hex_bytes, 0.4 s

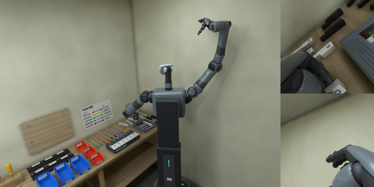R 509 -25 1566, -36 42 83, 27 -81 52, 96, tips 17 -13 122, 29 106 123, 6 107 125, -18 107 121. L -146 1030 2030, -13 98 -12, -71 -18 -68, 15, tips 17 -31 123, 25 -62 125, 6 -62 124, -13 -42 56. Base. Camera 1916, -3 32 95, 100 8 0

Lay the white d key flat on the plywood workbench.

8008008008008008000008008008008008008008008008008008008007FE7A68095057F97F9FF5800800800800800800800800800800800800800800800
